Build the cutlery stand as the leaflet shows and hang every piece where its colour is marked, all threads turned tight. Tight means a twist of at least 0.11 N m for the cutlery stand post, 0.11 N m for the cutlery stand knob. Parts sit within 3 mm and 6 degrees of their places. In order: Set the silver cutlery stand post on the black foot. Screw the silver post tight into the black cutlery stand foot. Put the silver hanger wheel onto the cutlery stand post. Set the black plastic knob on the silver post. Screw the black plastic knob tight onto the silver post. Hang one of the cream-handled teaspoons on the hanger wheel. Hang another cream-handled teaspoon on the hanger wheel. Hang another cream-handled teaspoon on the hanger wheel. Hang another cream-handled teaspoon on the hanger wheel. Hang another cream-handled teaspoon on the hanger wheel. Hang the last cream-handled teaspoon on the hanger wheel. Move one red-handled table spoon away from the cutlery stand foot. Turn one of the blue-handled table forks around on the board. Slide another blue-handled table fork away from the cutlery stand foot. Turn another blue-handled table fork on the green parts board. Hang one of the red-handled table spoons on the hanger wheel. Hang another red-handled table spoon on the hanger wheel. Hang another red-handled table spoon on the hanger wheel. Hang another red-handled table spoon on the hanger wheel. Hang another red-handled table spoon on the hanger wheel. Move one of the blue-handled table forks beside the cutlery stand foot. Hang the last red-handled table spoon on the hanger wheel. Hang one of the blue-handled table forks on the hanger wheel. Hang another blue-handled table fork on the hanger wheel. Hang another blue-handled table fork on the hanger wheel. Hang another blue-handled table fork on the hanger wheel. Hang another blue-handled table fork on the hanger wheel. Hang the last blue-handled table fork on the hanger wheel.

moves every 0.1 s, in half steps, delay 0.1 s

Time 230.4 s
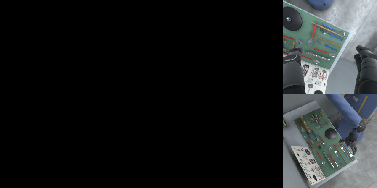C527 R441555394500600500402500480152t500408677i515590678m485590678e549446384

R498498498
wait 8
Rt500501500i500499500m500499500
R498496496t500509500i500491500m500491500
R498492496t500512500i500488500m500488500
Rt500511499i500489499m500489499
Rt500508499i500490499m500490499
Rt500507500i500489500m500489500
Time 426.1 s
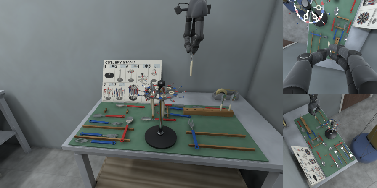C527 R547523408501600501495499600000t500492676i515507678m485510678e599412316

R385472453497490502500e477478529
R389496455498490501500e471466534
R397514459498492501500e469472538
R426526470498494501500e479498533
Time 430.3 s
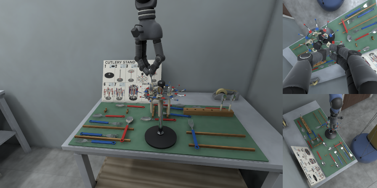C527 R504541390505600495420507560000t500492676i515507678m485510677e581408341

R488510484499464498500e490502510
R490512487498470497500
R493520490498480494500
R495526494497488492500
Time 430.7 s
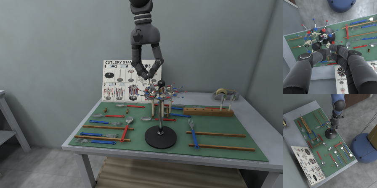C527 R502544387508600496408509538000t500492676i515507678m485510677e578408344

R498530497497496492500
R499532498497502492500
R498522497498502494500
R499512496499500496500
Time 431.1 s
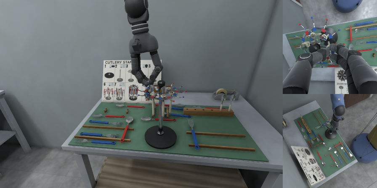C527 R503551387514599493408515536000t500492676i515507678m485510677e574411350

hold
Rt500509496i500491496m500493497
Rt500503499i500497499m500498499
R497498500t500499500i500501500m500501500
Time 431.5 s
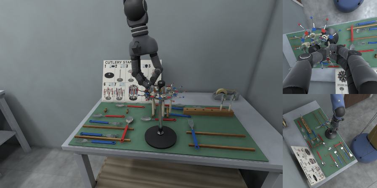C527 R503552386515599493408516535000t500491676i515507678m485510677e572412352

Rt500498500i500502500m500502500
Rt500497500i500503500m500503500
Rt500496500i500504500m500504500
hold
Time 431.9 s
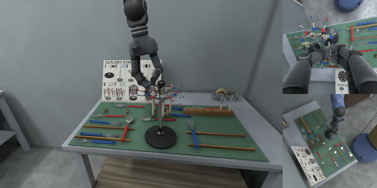C527 R503553387515599493408516535000t500489677i515510678m485513678e572413352

Rt500497500i500503500m500501500
Ri500502500
Rt500498500i500502500
hold
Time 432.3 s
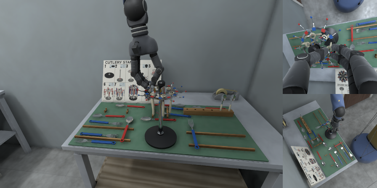C527 R503553387515599493408516535006t500485677i515513678m485515678e572413352

hold
hold
hold
R496486498
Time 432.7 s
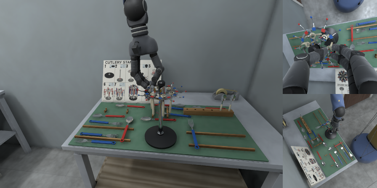C527 R503553387515599493408516535008t500484677i515514678m485514678e572413352

R496474501e501484494
R504458505500504500500e505472486
R516446508502510499500t500496500i500504500m500504500
R543440518504518499500t500495500i500505500m500505500
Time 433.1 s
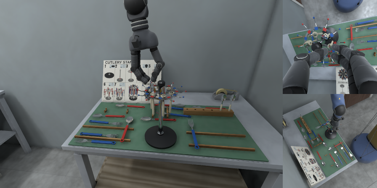C527 R504546388515599493409516537008t500484677i515515678m485514678e572409350

R573442528506528501500
R599454536507536502500e562492426
R615468541507540502500e562504426
R622484544507542502500e554516435
